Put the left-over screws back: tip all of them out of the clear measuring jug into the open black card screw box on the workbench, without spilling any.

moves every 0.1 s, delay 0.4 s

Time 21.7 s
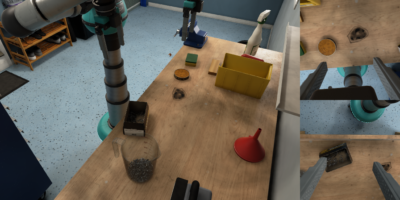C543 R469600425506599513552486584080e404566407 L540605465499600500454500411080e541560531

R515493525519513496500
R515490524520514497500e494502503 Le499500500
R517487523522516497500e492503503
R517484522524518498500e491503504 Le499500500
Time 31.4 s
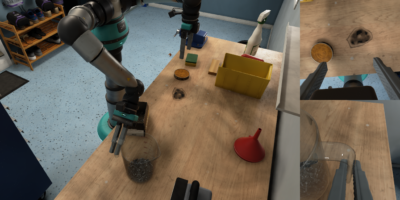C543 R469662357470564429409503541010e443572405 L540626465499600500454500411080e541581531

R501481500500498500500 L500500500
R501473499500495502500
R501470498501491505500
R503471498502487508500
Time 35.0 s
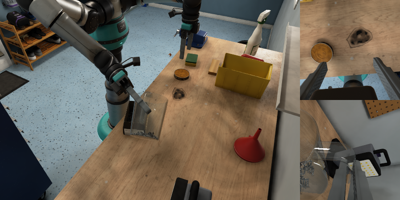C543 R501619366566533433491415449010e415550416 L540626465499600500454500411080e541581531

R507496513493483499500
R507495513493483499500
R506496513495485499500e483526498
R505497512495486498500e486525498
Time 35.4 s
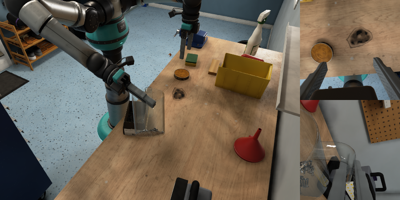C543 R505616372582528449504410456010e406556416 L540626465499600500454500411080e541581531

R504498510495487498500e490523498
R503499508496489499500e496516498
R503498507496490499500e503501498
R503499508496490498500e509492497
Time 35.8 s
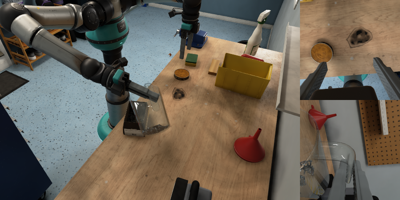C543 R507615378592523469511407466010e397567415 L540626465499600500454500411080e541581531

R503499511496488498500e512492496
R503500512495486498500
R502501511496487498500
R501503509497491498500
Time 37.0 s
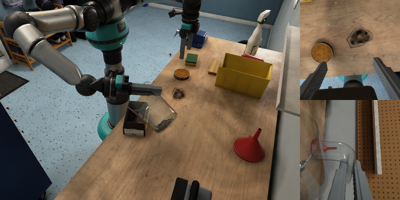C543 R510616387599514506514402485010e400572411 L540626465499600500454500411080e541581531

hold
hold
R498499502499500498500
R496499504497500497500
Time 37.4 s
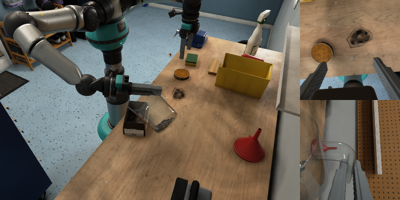C543 R510616387599514506515402485010e400572411 L540626465499600500454500411080e541581531

R493499507494499495500
R491500510492499494500
R490500512492499493500
R489500513492499492500
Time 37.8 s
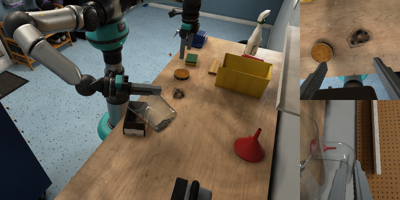C543 R510616388599512505513402486010e400572412 L540626465499600500454500411080e541581531

R489499512492499493500
R491499510493499494500
R493498508495500495500
R494498507496500496500
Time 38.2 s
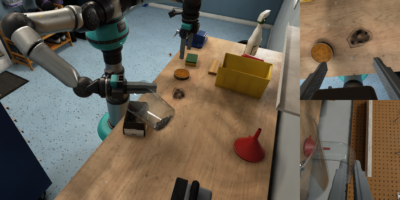C543 R506616392600504505504400497010e397573413 L540626465499600500454500411080e541581531

R495498506496500497500
R496498505496500497500
R497499505497500497500
R496499504497499497500
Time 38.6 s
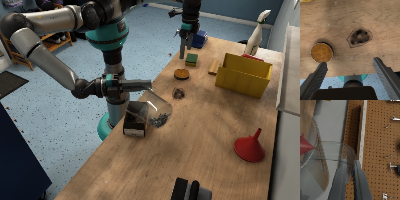C543 R502615396600495506495400506010e396574413 L540626465499600500454500411080e541581531

R496499504497499498500
R497500504497500498500
R497499504498500497500
R497499504498500497500
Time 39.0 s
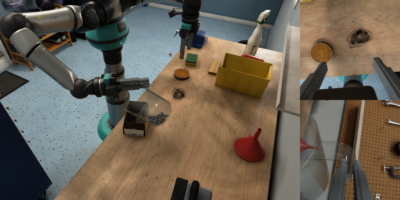C543 R500615398599492506491401511010e395573414 L540626465499600500454500411080e541581531

R497499504497500498500
R497499505497500498500
R496498504497500497500
R496499504497500497500
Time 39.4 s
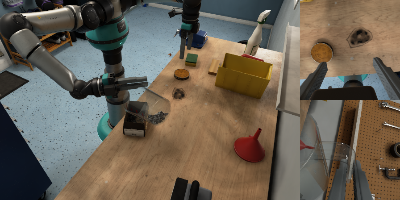C543 R498615400599488507487402514010e395574414 L540626465499600500454500411080e541581531

R497499504497500498500
R497499504497500497500
R497499504497500497500
R497499504498500497500
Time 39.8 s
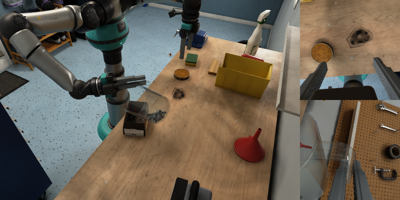C543 R497614401599485507484403518010e394574414 L540626465499600500454500411080e541581531

R497499504498499498500
R497499504497499498500
R496499504497500497500
R496499504497500497500
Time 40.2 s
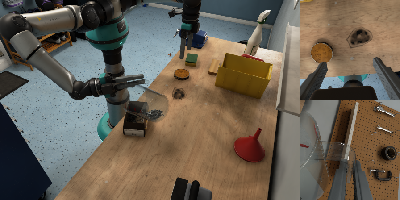C543 R495614403598482507481404522010e394574414 L540626465499600500454500411080e541581531

R497500505497500498500
R497500505497500498500
R497500504498500498500
R496500504498500498500
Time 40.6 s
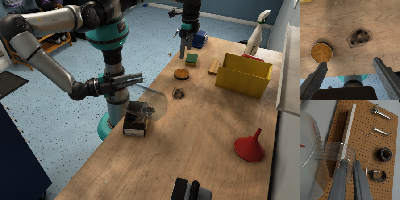C543 R494614405597479508478406525010e394575414 L540626465499600500454500411080e541581531

R496500504498500498500
R497500504497500497500
R497500504497500497500
R497501504497500498500
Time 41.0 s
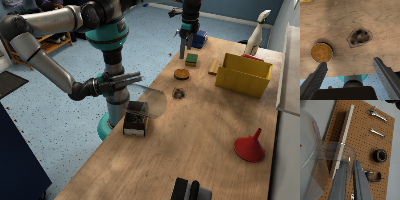C543 R492614406597476509475408529010e394575414 L540626465499600500454500411080e541581531

R496500505497500497500
R495500505497500497500
R495501505496500497500
R495502506496500497500
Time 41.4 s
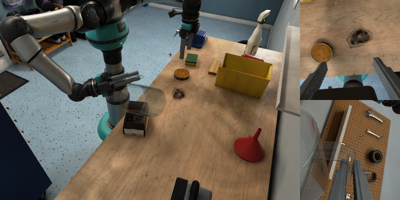C543 R491614408596473510472410532009e394576414 L540626465499600500454500411080e541581531

R496501505497500497500
R497500504498499497500
hold
R500500501499500500500
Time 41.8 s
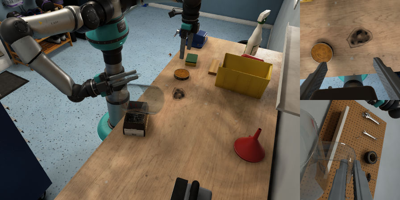C543 R489615410595470511468413537009e394577413 L540626465499600500454500411080e541581531

R500500500
hold
hold
R503497497502500501500
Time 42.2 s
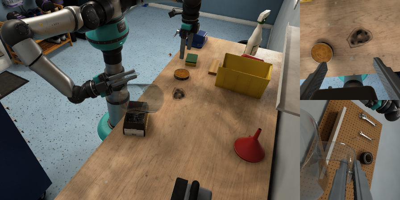C543 R488615412594467513465415538009e395579413 L540626465499600500454500411080e541581531

R507494493505500503500
R513491486509501507500
R518489480512501511500
R523489475515501514500
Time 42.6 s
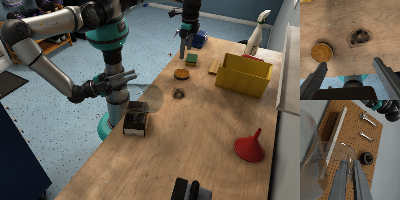C543 R488615411594468512466414538009e394578413 L540626465499600500454500411080e541581531

R526492471518501515500
R526498470519501516500
R525502471519501516500
R523503471519502516500
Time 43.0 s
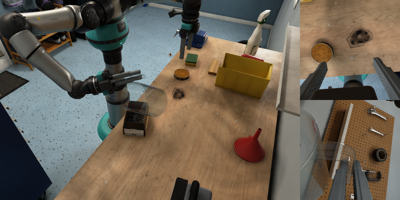C543 R494611405598479508478406525009e394574414 L540626465500600500454500411080e541581531

R520504473518504515500
R511504475514512510500
R500504478510520506500
R495503485507519503500
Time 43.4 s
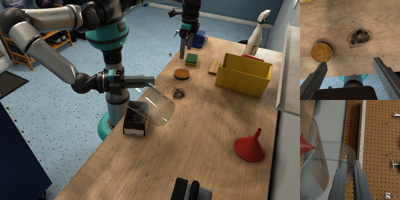C543 R506611392600502505503400497009e396570414 L540626465500600500454500411080e541581531

R495502490505514502500
R497502492504511502500
R497502492504512502500e504491501
R495503489505515501500e514473501
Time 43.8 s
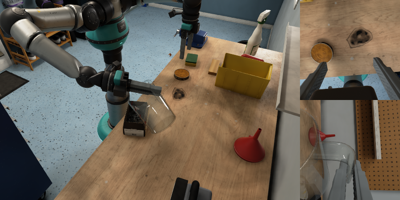C543 R509613382598517486514404477009e397570414 L540626465500600500454500411080e541581531

R493504485506518502500
R492505483508520502500
R491506482509522501500
R489507482509524500500
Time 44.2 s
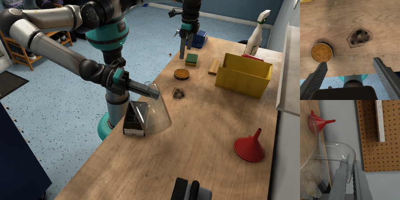C543 R508614378593521470511406468009e394571415 L540626465500600500454500411080e541581531

R487508482509524500500
R486508483510524499500
R485507484510524497500
R484508486510523496500
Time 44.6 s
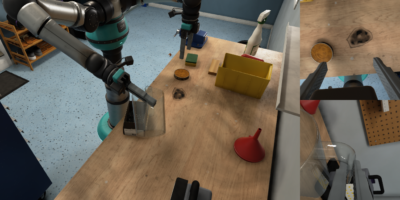C543 R504616371579528445501410456009e405557416 L540626465500600500454500411080e541581531

R484508487510523496500
R483508487511523495500
R483509489510523494500
R483510490509523492500
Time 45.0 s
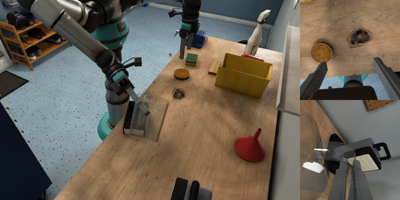C543 R498620363556536425482417447009e416551416 L540626465500600500454500411080e541581531

R482510491509522491500
R482510493509522491500e510501498
R483510495509522490500e511502498
R484511496507522489500
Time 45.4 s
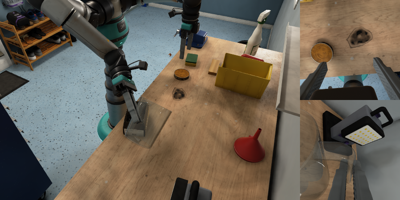C543 R491624358531544416457428446009e423549415 L540626465500600500454500411080e541581531

R484513497506522489500
R484513498506521488500
R485513500505521487500
R486515501504521486500
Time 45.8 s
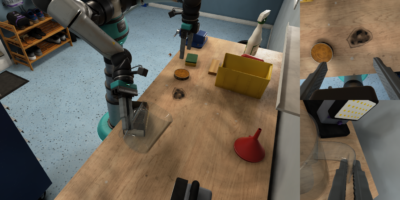C543 R483628355510552415431443457009e428550414 L540626465500600500454500411080e541581531

R487516502503521486500
R488517502502521486500
R490518503501521486500
R492520504499521486500
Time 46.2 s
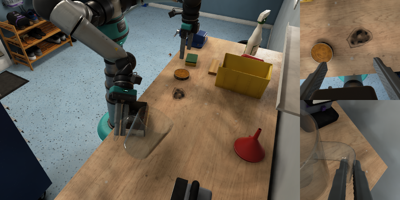C543 R476634354493559419411460479009e429555411 L540626465500600500454500411080e541581531

R493522504498520486500
R494525504497519486500
R496527504497518487500
R498526503497514490500
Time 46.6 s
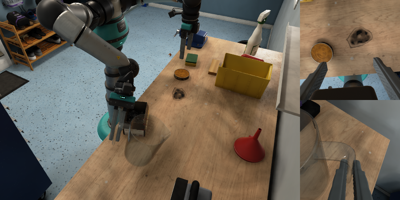C543 R471642355480563425402480509009e430561408 L540626465500600500454500411080e541581531

R500522502498508494500
R500518501499503497500
R500515501
R501511500500500499500
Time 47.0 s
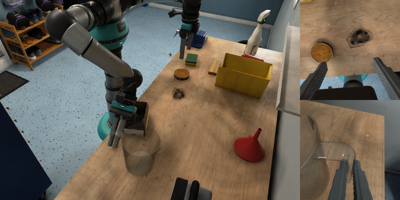C543 R469653357472565429407499536009e435568405 L540626465500600500454500411080e541581531

R501506500
R500503500
hold
hold
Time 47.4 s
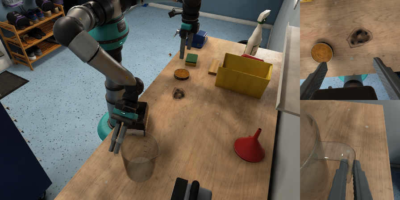C543 R469661357470565430409503541009e440572404 L540626465500600500454500411080e541581531

R500500500500501500521
hold
R500500500500500500500
hold
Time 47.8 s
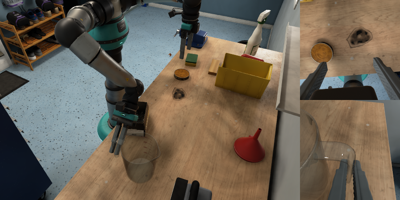C543 R469662357471565430409503541009e441573404 L540626465499600500454500411080e541581531

hold
R501498503
R502495506
R506488513
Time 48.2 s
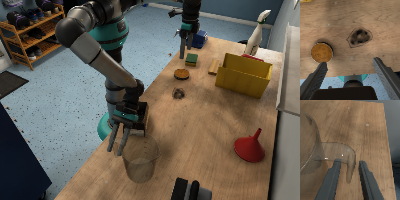C543 R469662357470565430409503541030e441573404 L540626465499600500454500411080e541581531

R509481520
R512472527
R513466532500500500540
R513462531500500500540
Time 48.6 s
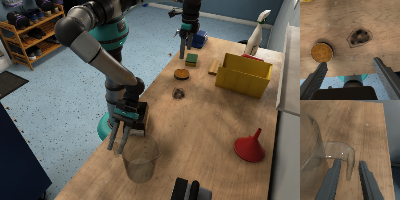C543 R470660359470565430409503541030e441573404 L540626465499600500454500411080e541581531

R512460528500500501540
R509461521500501501538
R506464515e494485507
R503474508e493491504
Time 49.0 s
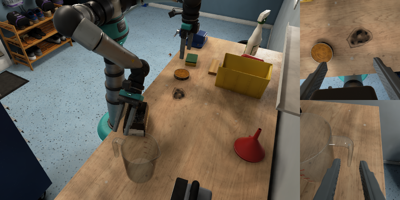C543 R475647371471565429409504541037e441566407 L540626465499600500454500411080e541581531

R501484504500500500500
R500492501
hold
hold
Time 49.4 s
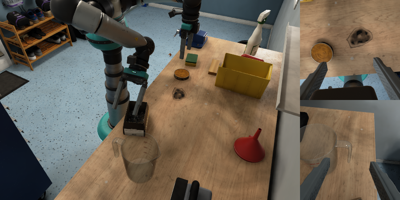C543 R478631380470564429409503541073e440557411 L540626465499600500454500411080e541581531

hold
hold
hold
hold
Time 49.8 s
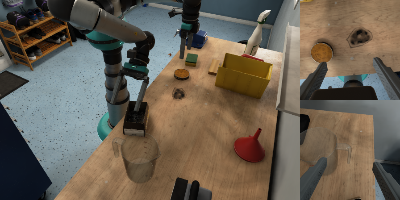C543 R478628380470564429409503541080e439555411 L540626465499600500454500411080e541581531

hold
hold
hold
hold
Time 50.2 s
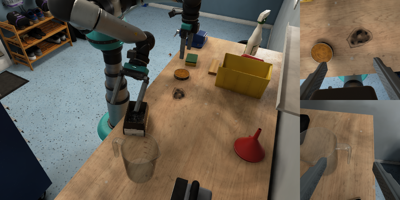C543 R478628380470564429409503541080e439555411 L540626465499600500454500411080e541581531

hold
hold
hold
hold
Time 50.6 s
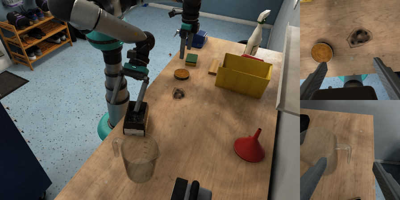C543 R478628380470564429409503541080e439555411 L540626465499600500454500411080e541581531

done
